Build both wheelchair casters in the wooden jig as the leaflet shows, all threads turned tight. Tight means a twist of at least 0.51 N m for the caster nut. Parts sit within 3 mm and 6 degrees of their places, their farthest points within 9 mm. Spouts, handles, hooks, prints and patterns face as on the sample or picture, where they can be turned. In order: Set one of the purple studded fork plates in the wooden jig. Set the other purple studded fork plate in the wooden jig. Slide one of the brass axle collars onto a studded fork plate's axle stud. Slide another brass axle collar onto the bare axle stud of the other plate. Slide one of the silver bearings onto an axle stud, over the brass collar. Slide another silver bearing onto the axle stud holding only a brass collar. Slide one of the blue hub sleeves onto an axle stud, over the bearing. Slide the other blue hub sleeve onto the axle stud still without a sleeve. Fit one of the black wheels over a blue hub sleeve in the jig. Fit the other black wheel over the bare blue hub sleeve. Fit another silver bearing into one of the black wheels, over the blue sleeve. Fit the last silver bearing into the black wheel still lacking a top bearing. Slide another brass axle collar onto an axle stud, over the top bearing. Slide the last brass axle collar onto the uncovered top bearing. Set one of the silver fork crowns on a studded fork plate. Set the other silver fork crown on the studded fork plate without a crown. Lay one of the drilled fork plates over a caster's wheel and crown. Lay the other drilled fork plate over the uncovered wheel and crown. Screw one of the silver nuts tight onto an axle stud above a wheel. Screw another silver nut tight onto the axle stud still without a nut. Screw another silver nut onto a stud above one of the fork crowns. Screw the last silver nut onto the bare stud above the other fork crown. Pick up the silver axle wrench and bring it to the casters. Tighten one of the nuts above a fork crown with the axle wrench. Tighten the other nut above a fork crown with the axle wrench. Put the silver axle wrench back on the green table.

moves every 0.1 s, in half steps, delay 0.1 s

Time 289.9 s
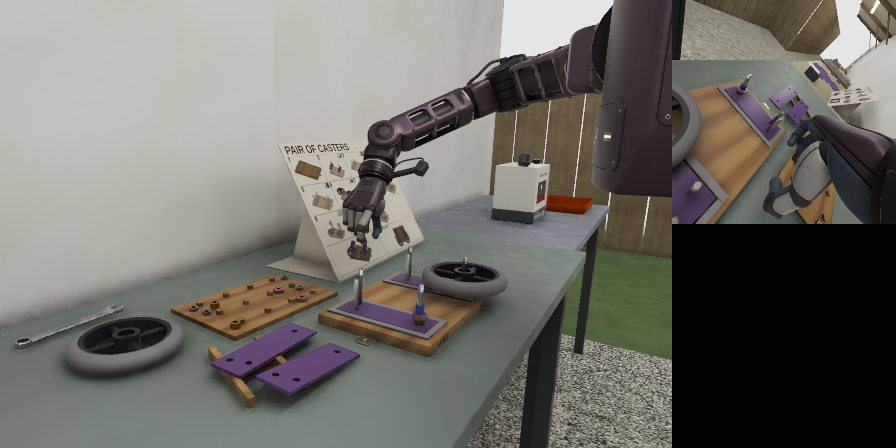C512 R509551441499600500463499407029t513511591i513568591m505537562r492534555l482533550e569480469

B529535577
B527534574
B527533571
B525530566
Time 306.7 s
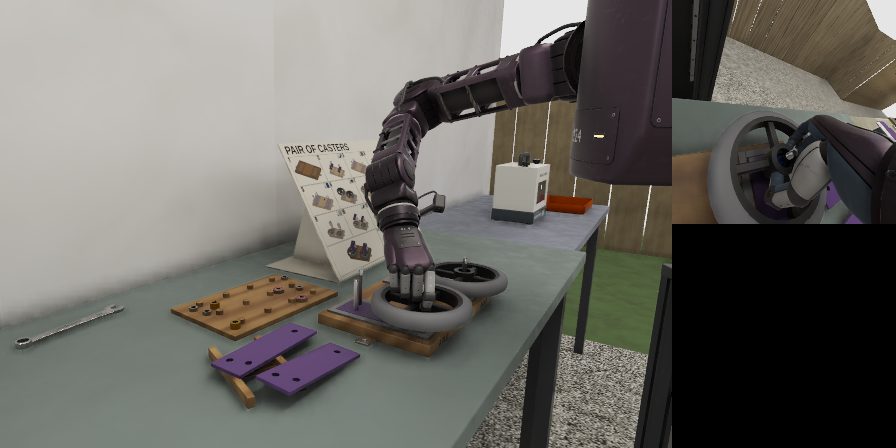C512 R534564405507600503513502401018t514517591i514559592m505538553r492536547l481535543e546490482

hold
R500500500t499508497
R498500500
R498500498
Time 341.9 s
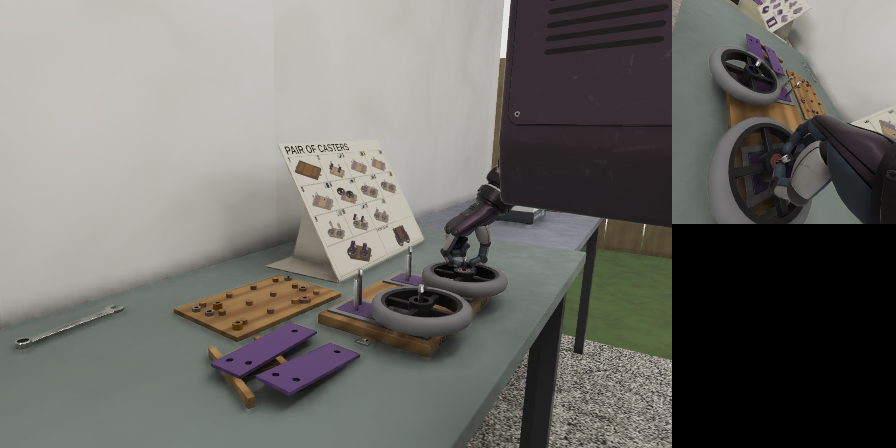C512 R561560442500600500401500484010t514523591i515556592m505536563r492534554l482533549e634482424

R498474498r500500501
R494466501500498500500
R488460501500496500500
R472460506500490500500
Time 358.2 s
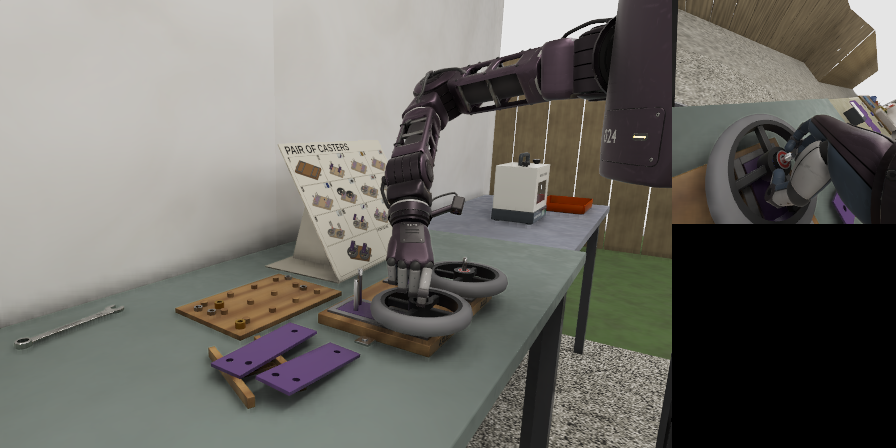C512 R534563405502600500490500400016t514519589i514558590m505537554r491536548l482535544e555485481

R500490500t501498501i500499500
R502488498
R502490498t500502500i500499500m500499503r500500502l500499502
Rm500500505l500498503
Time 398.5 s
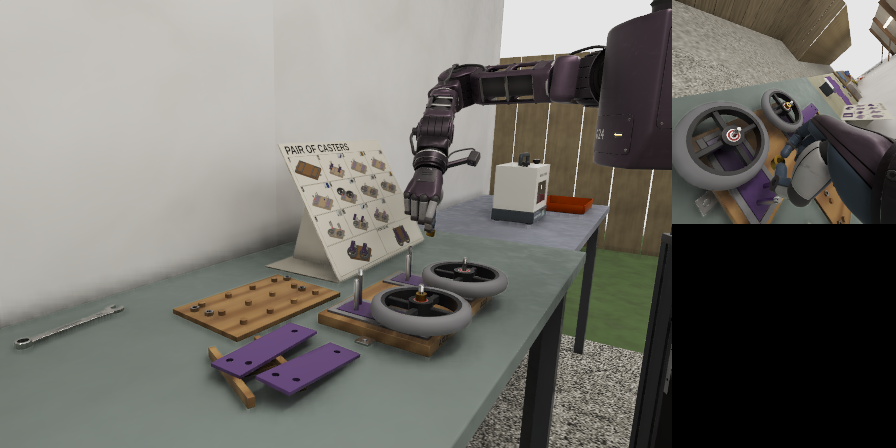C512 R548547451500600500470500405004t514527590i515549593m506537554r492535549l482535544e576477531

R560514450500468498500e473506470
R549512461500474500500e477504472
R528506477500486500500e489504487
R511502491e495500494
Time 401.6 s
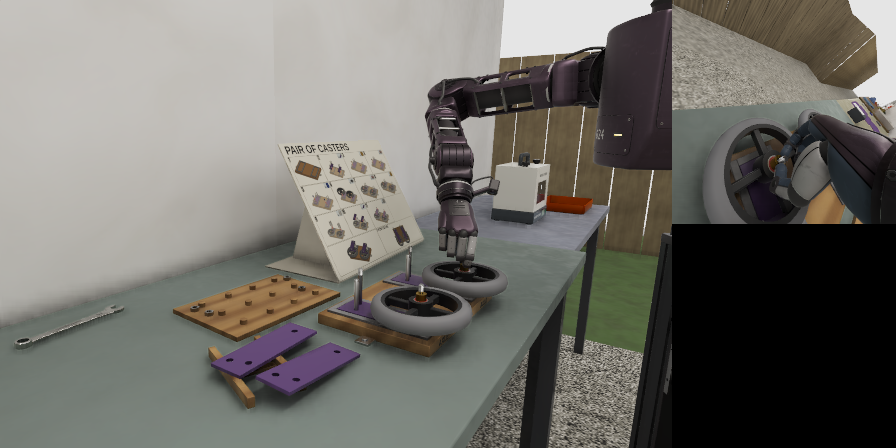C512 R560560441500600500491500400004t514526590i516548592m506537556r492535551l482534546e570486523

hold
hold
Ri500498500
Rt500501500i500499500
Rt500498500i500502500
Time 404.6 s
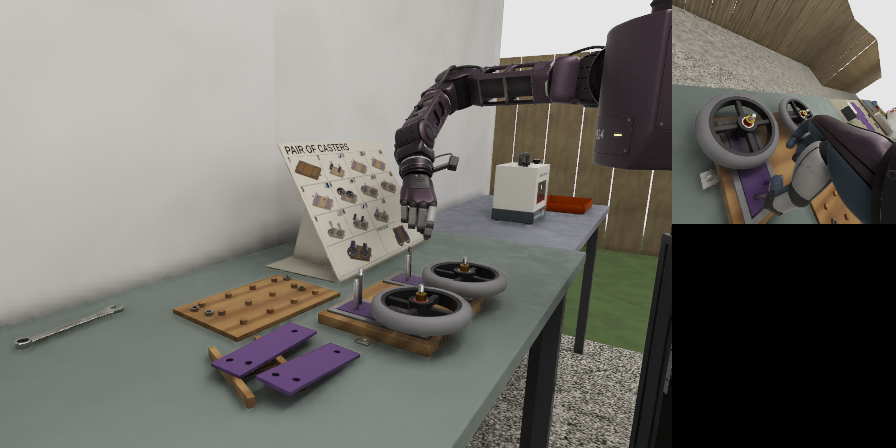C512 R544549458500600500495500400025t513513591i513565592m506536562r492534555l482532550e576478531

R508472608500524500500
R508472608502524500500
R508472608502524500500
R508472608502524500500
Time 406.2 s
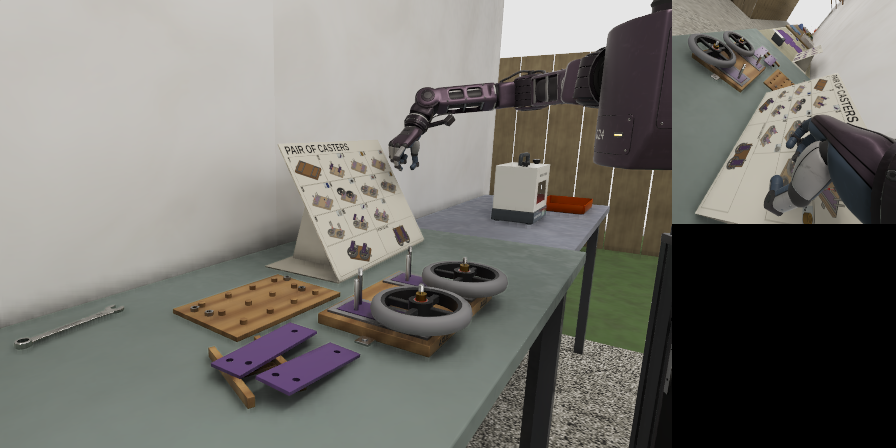C512 R550528550499600500428499431025t513513591i513565592m506536562r492534555l482532550e629478554

R514480609502536500500
R511484605500538500500
R506502590500542500500
R496526569502548500500
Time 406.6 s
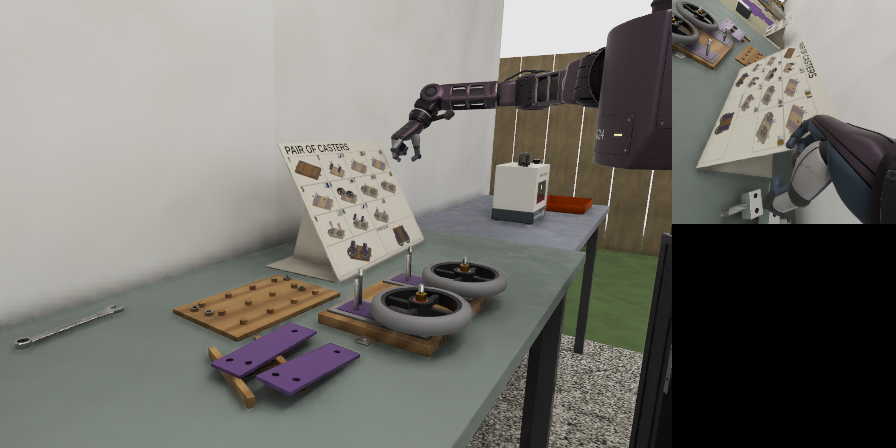C512 R553524573500600499412500452025t513513591i513565592m506536562r492534555l482532550e630477554

R486560543502554500500
R476588522502558500500
R471604509502562500500e484510499
R470604503502562500500
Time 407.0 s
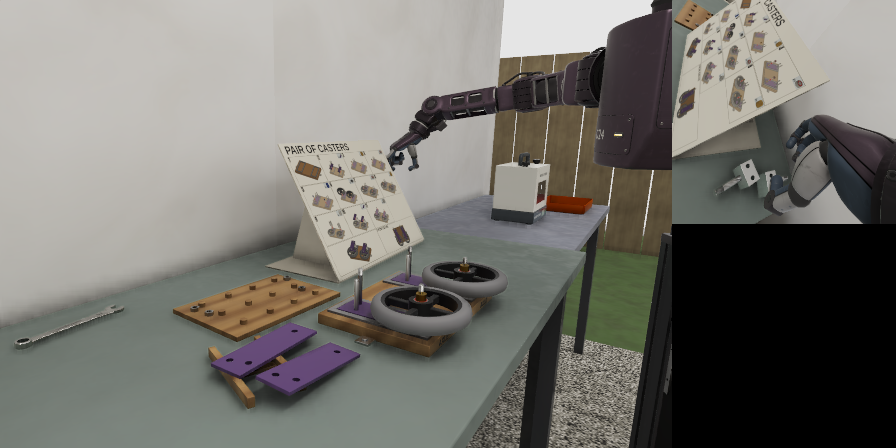C512 R550537584500600500400500492025t513513591i513565592m506536562r492534555l482532550e627479554

R474592500502554502500
R478574498502542502500e464510497
R488542495500524502500e472500499
R494514497
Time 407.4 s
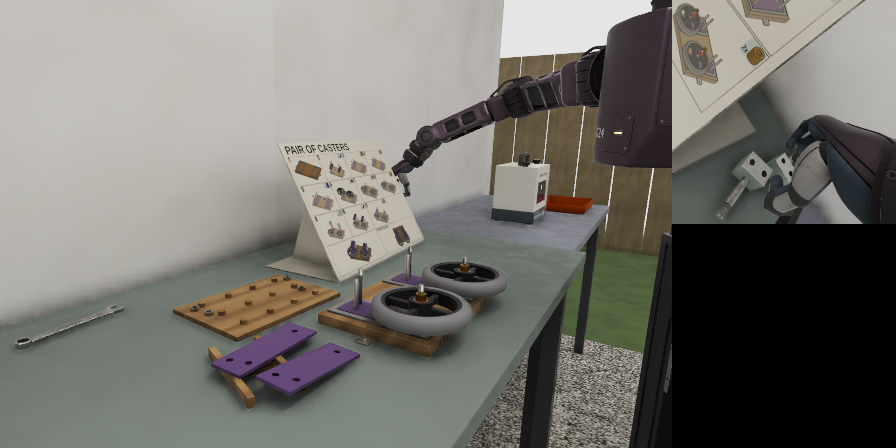C512 R546554586500600500403500525025t513513591i513565592m506536562r492534555l482532550e622481554

hold
hold
hold
R501502494
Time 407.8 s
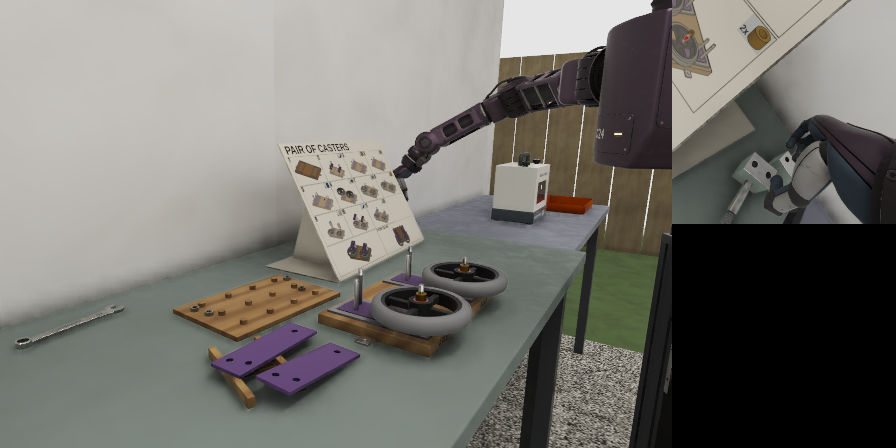C512 R545556586499600500404499529025t513513591i513565592m506536562r492534555l482532550e620481553

R501506492
R503514492500500498500
R503522492
R501528494502502498500
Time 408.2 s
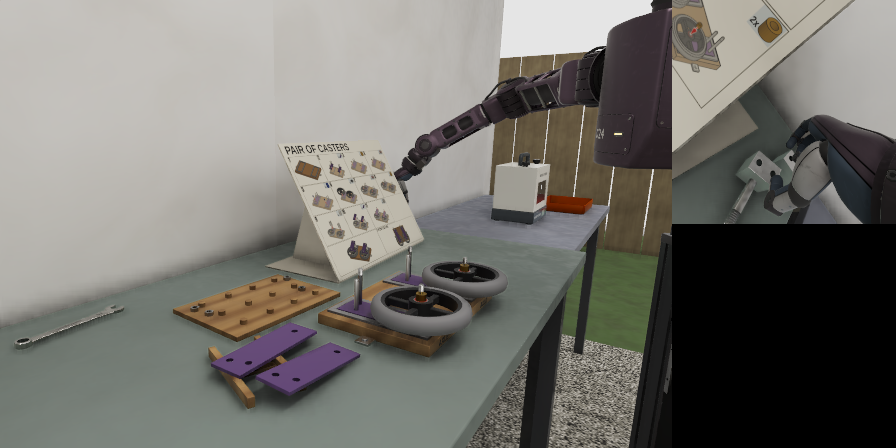C512 R545558585500600500404500529025t513513591i513565592m506536562r492534555l482532550e620481553

R501532494
R501532494
R502526496
R502518498
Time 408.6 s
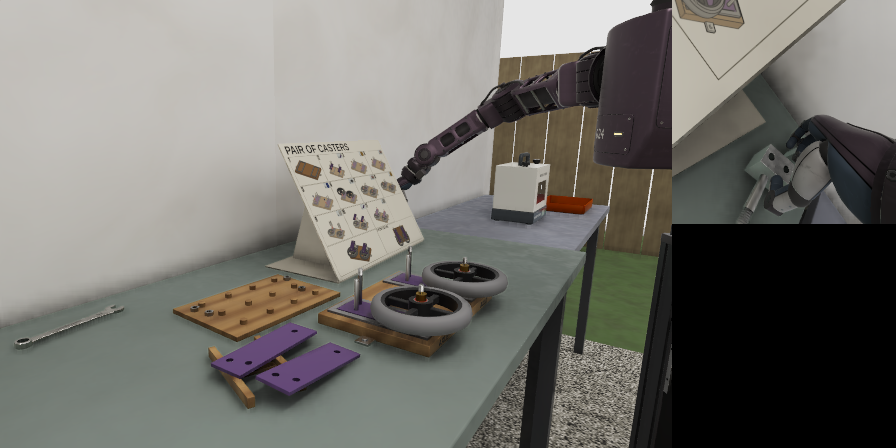C512 R545565584501600500405501530025t513513591i513565592m506536562r492534555l482532550e617483553

R500510496
hold
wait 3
Rt501505500i501495500
hold
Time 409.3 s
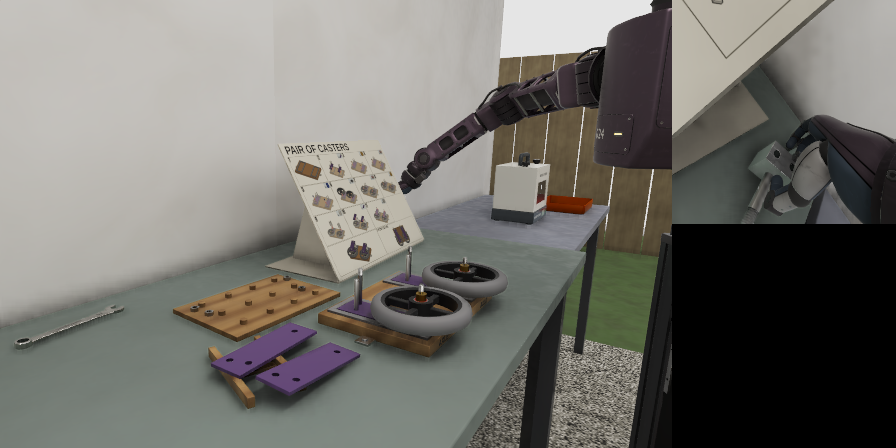C512 R545567584501600500404501530025t513513591i513565592m506536562r492534555l482532550e615485552

Ri501495500
Ri500495500
Ri500495500
Rt500501500i500495500
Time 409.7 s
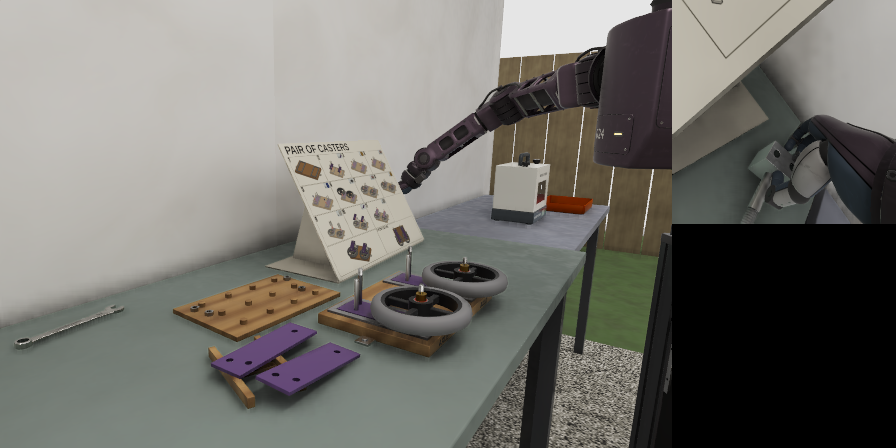C512 R545567584501600500405501530017t514518591i514559592m506536562r492534555l482532550e615485552

Rt500503500
Rt500500499i500499499
Rt500503498i501496498m500500499r500500499l500500499
Rt500507497i501493496m500500497r500500497l501500498
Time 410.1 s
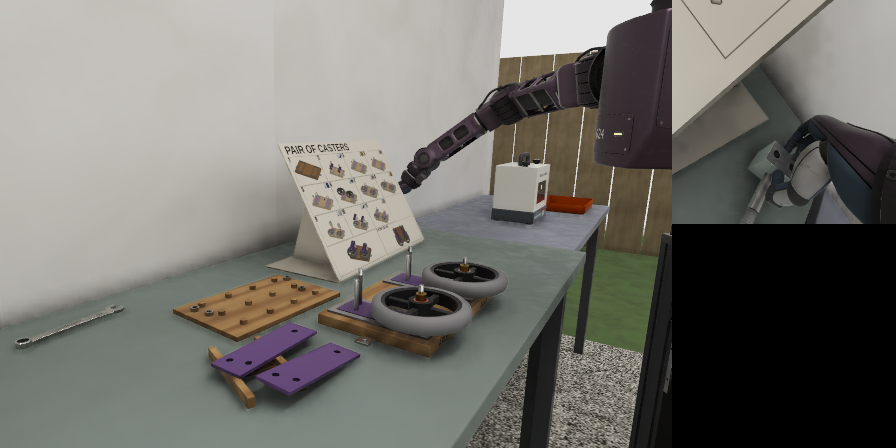C512 R545567584501600500405501530015t514519591i514556592m506536562r492534555l482532550e615485552

Rt501509497i502492496
Rm500500497l501500498
Ri502490496m500500497r500500498l501500498
Rr500500498
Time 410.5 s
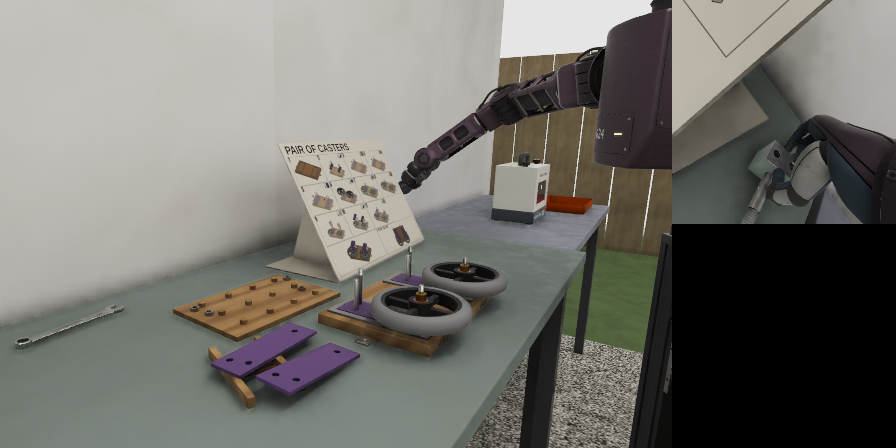C512 R545567584501600500405501530013t514520590i515556591m506536559r492534553l483532548e615485552

Rm500500497r500500498l500500498
hold
Ri501490496m500500497r499500498l500500498
hold
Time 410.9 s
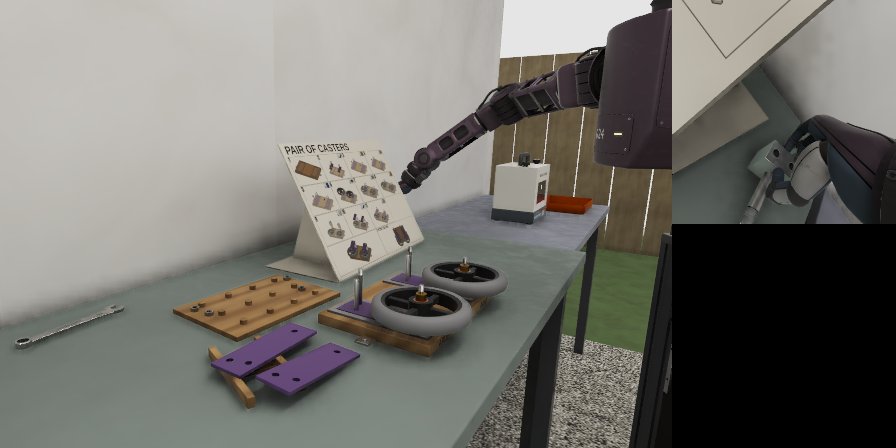C512 R545567584501600500405501530013t515521591i515556592m506537555r492534551l483533545e615485552

hold
R502494496m500501499r500501498l500501499
R502490496
R500486498
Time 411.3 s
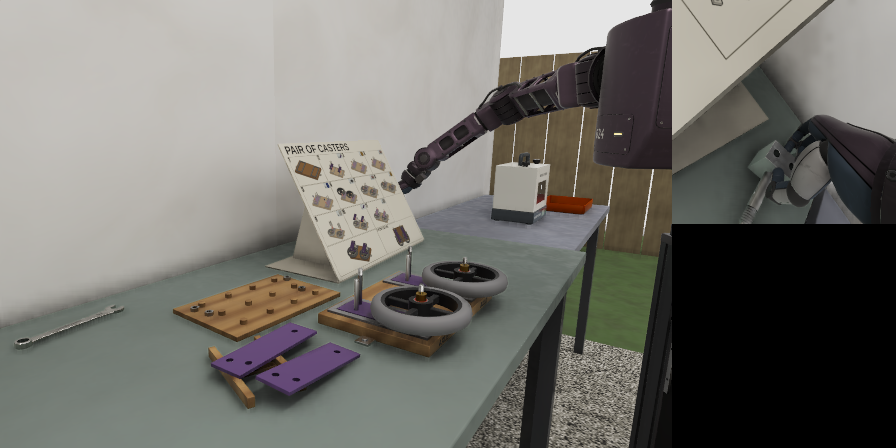C512 R545567584501600500405501530013t515521591i514556592m506537553r492534549l482533544e616485552

R500480496
R502478496
R502478496
R502480496
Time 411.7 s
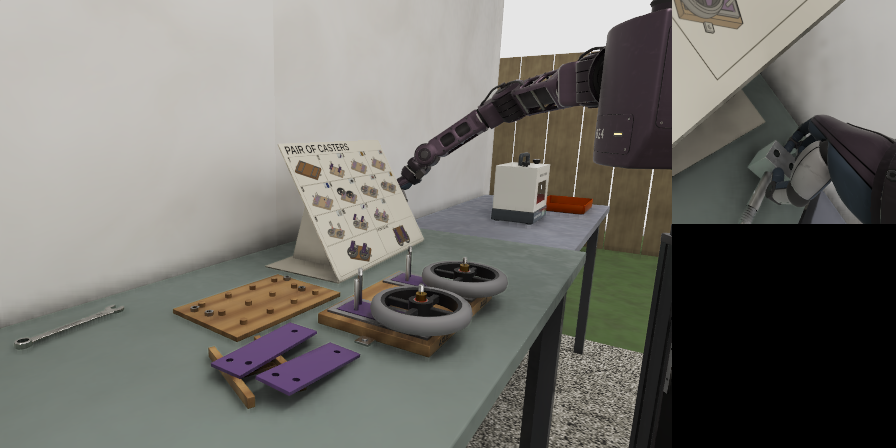C512 R546563585501600500405501530013t515521591i514556592m506537553r492535548l482534544e618483553

R500486496
hold
R500496496
hold
hold
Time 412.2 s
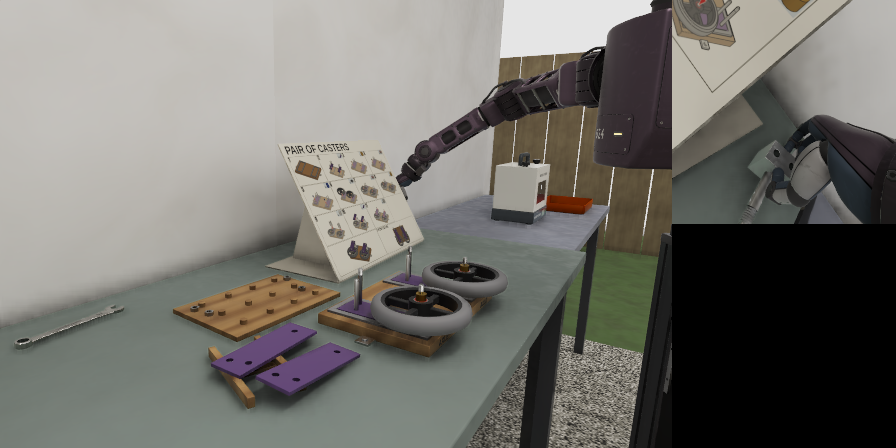C512 R545562584501600500405501530013t515521591i514556592m506537553r492535548l482534544e618482553

hold
hold
R502496496
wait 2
R502488496500498500500
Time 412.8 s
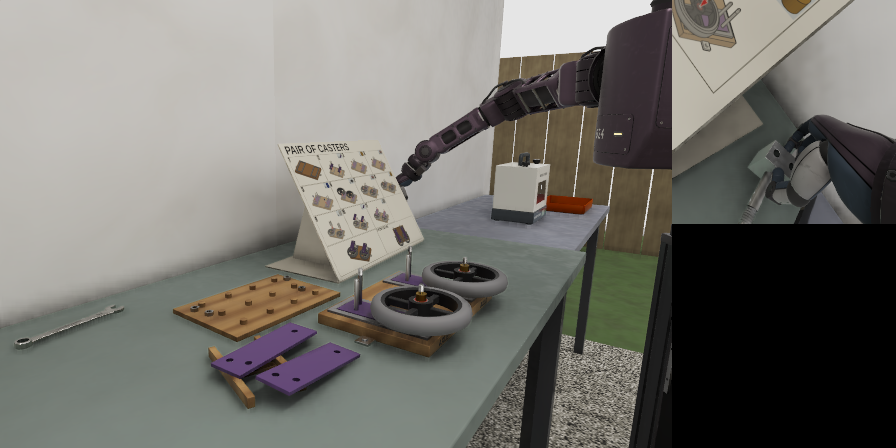C512 R545562584501600501404501530013t515521591i514556592m506537553r492535548l482534544e618482553

R504480496500496500500
R512466499500486500500
R524452502500472500500
R537440505500456500500
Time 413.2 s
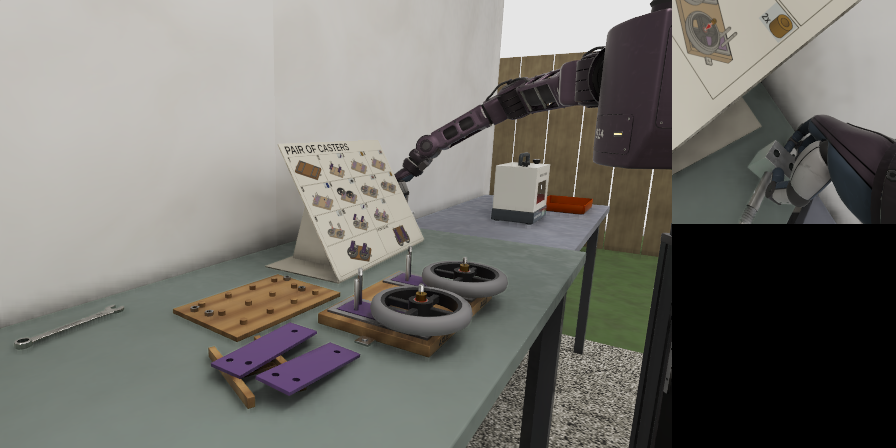C512 R548556585501600501402501520013t515521591i514556592m506537553r492535548l482534544e623481554

R545436504500444500500
R547434506500438502500
R547434506498436502500
R549434506498436500500
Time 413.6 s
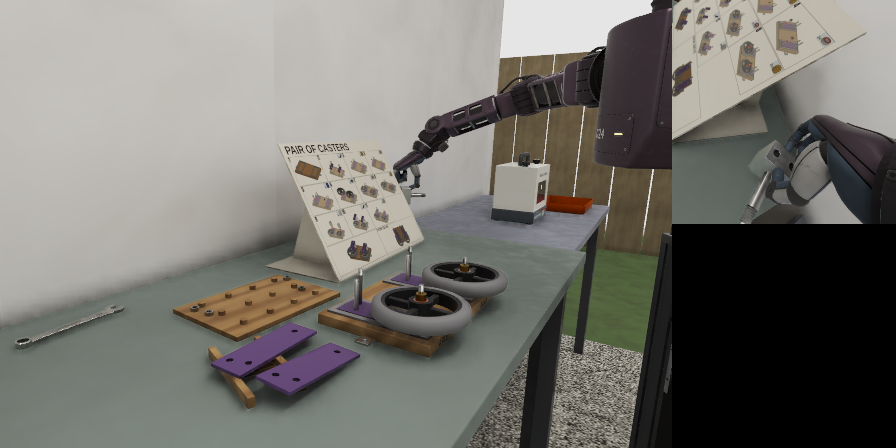C512 R556544586500600501401500484013t515521591i514556592m506537553r492535548l482534544e628480554

R544438498500438498500t499507497r500501499l500501499
R532450475500440500500
R518468450500442500500
R503486423500444498500
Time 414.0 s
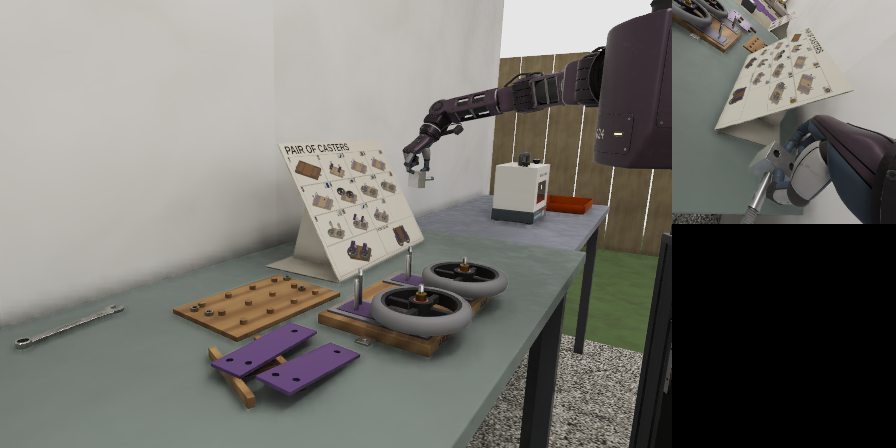C512 R563533584499600501417499444013t514521591i514556592m506537553r492535547l482534543e629479554

R491498402500446498500
R484502393500446498500
R482502393500448498500
R482504391500446498500
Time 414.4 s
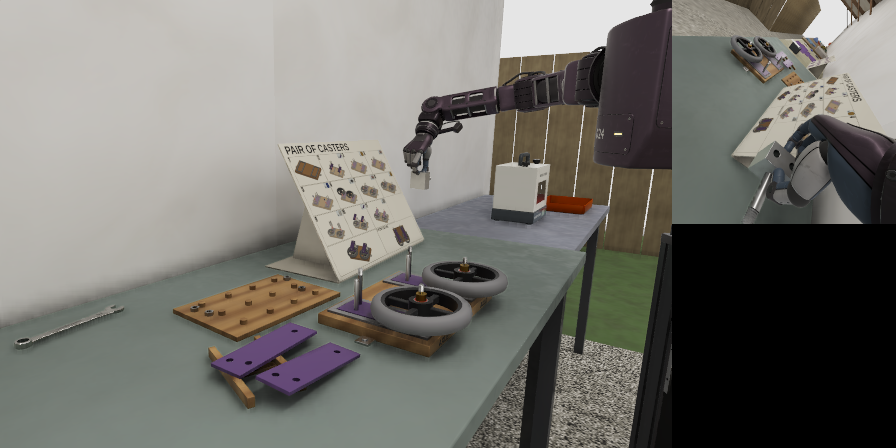C512 R562533565499600501445500416013t514521591i514556592m506537553r492535547l482534543e629478554

R482506391498446500500
R482506391498446500500
R480504393500446500500
R481504395500446500500
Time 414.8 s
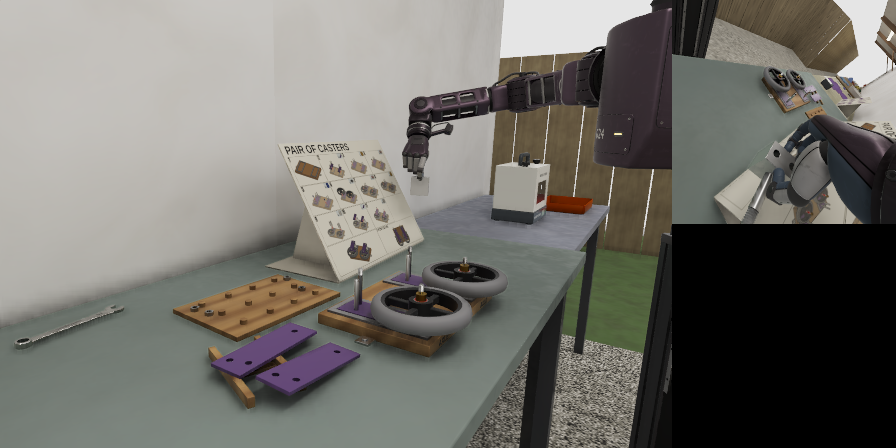C512 R558534543499600500481500402013t514521591i514556592m506537553r492535547l482534543e624479554

R480504393500444498500
R479504395500444498500
R478504394498444500500
R478504394498444500500
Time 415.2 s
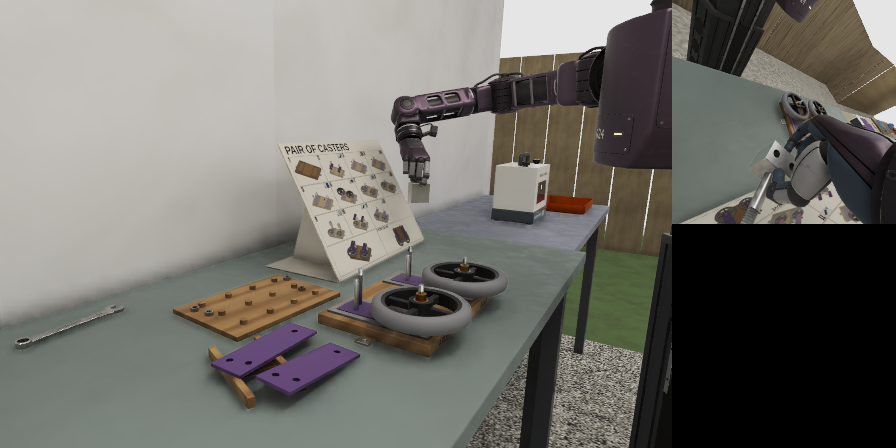C512 R553535522500600500521500402013t514521591i514556592m506537553r492535547l482534543e612480552

R480504393500446500500
R481504395500448500500
R481508395500450500500
R479510395500452500500
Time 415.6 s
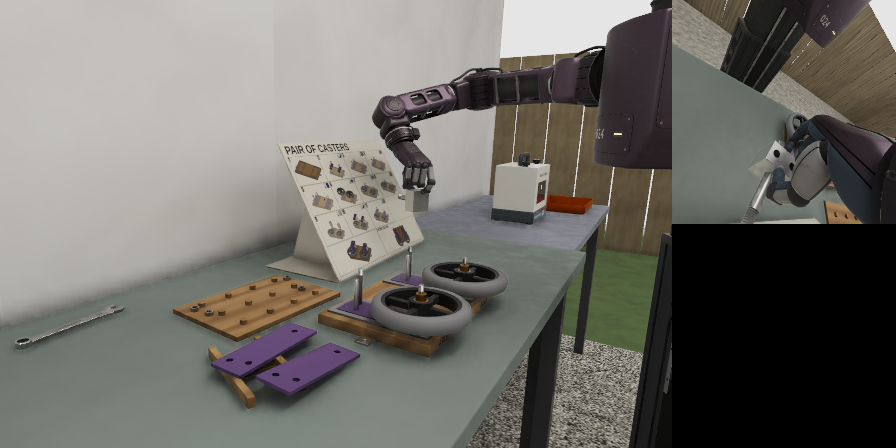C512 R548537498500600500560500420013t514521591i514556592m506537553r492535547l482534543e589477542

R479510395500452500500
R479510395500454500500
R481510397500454502500
R481510397498454502500e420454389
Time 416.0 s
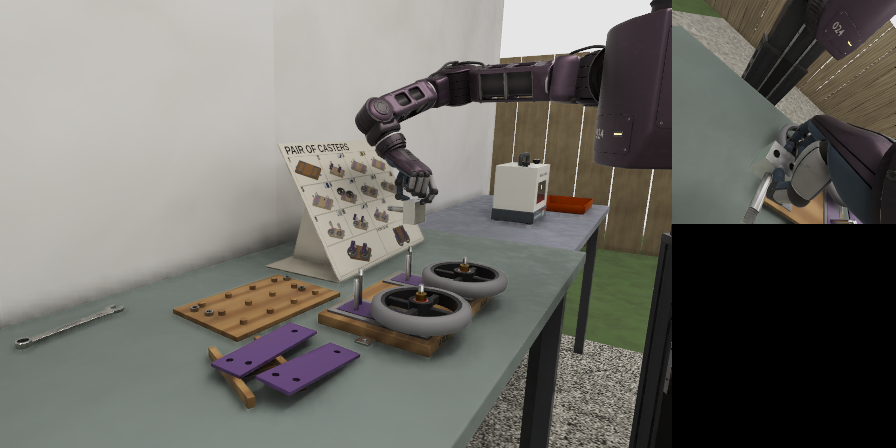C512 R543540476500600500583500445013t514521591i514556592m506537553r492535547l482534543e571475525

R481510399498454500500e429466384
R480506411500460502500e449482396
R488506429500468500500e464492413
R494502460500482502500e479488444
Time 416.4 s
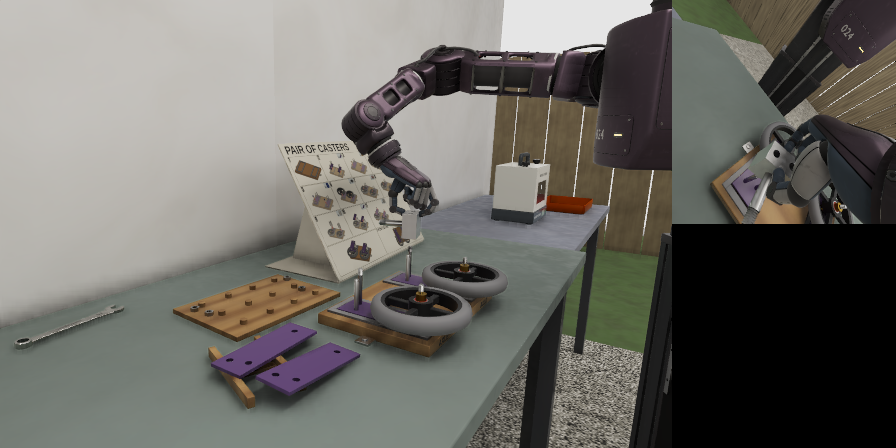C512 R539542458500600500596500471013t514521591i514556592m506537553r492535547l482534543e559470503

hold
R502498498
hold
hold
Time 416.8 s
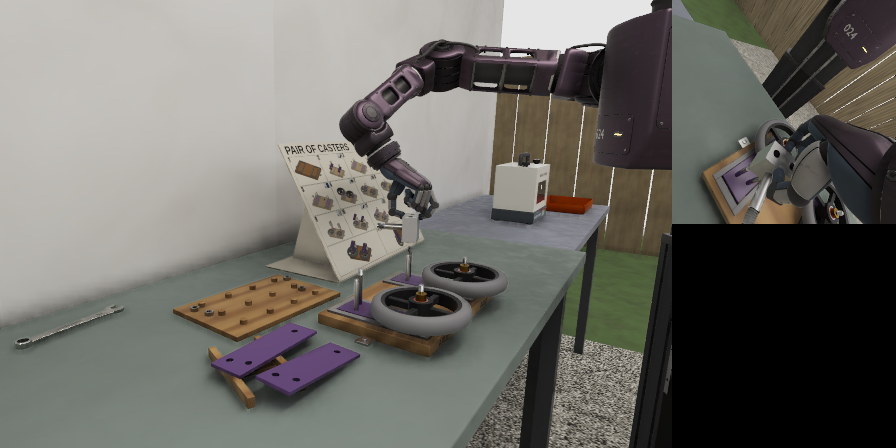C512 R539542457499600500597500474013t514521591i514556592m506537553r492535547l482534543e558469500

hold
hold
R504500500
hold
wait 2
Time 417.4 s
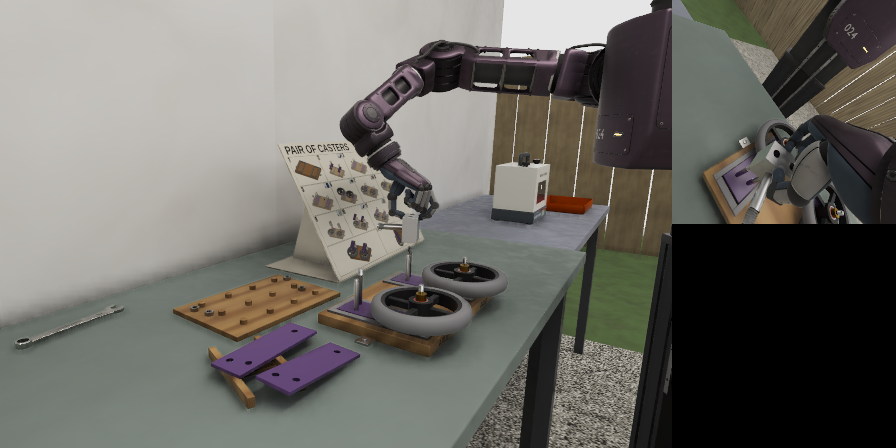C512 R539543457499600500596500474013t514521591i514556592m506537553r492535547l482535543e558469501

R502502498502500500500
R504506498
R504512496502498500500
R504514496502498502500
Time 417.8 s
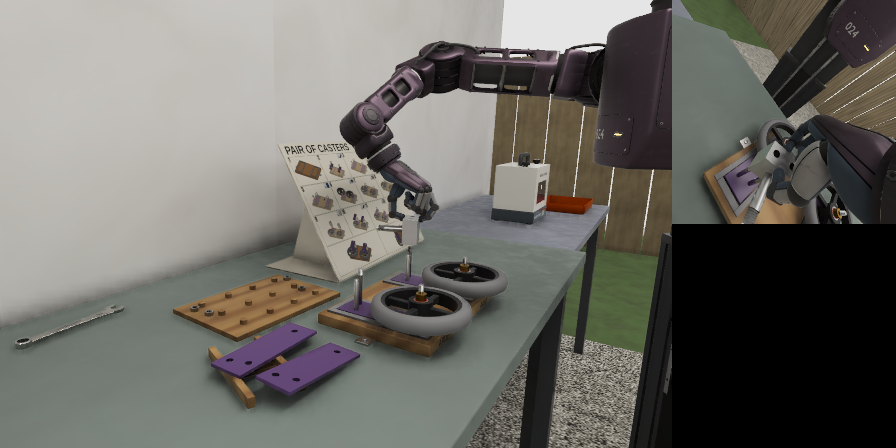C512 R539544457500600500597500474013t514521591i514556592m506537553r492535547l482534543e558470500

R502514498
R502512498
R502508498
R502506498
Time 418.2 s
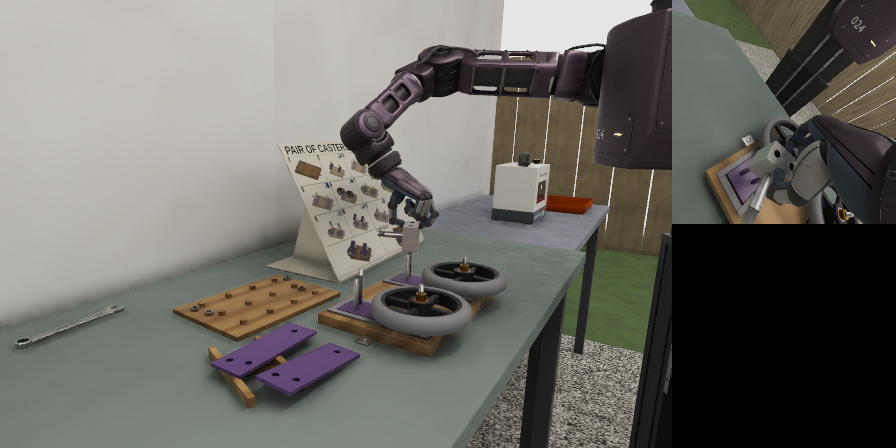C512 R539547457499600501597501475013t514521591i514556592m506537553r492535547l482534543e557472499

hold
hold
hold
Ri502489495r500501500l500501500
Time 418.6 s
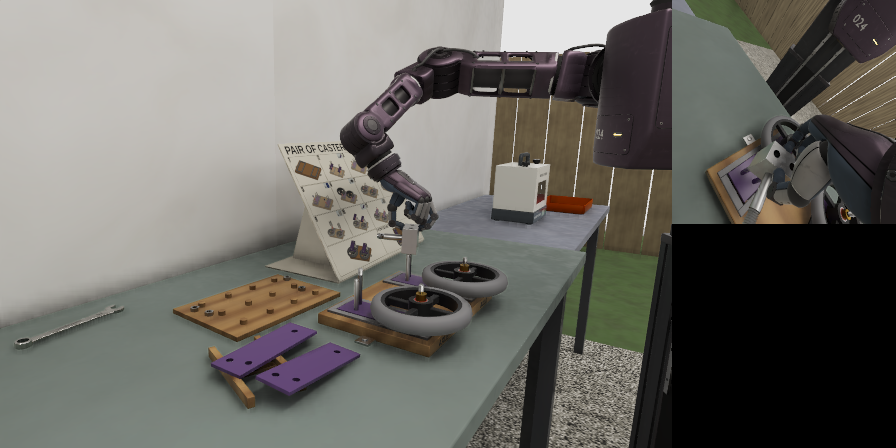C512 R539548457499600501597501475013t513521591i514556592m506537553r492535547l482534543e557472499

hold
R502500498
R502504498
R504512498
R504522498
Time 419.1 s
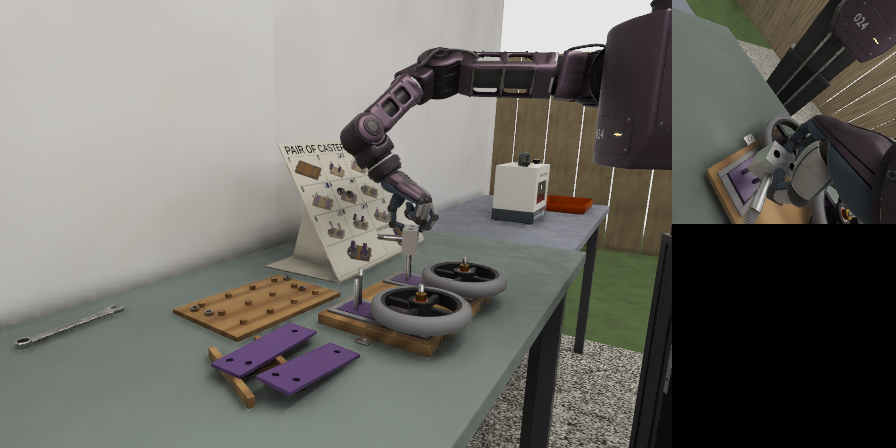C512 R539549457499600501597501475013t513521591i514556592m506537553r492536547l482535543e557473499

R502528498
R504530498e495518488
R504530498e495516488
R504532498
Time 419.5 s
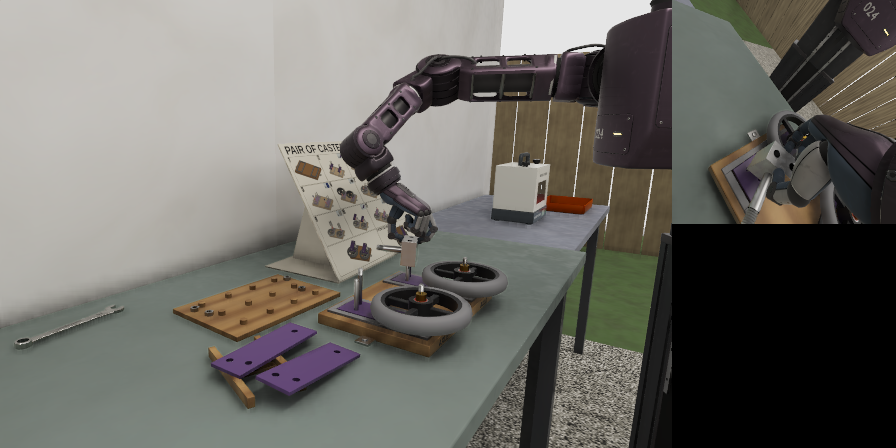C512 R539554457499600501597501475013t514520591i514556592m506537553r492536547l482535543e557476498

R504530498
R504526498
R504520498
R504512498
